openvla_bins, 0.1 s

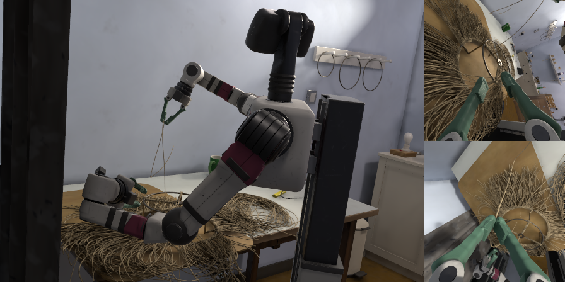R -174 -77 1655, -51 86 4, 86 51 -4, 0. L -218 163 1299, 31 22 92, 45 -89 6, 28. Camera 1355, 11 -98 -19

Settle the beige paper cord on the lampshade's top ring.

127 136 132 131 130 129 0 128 128 128 128 128 128 71
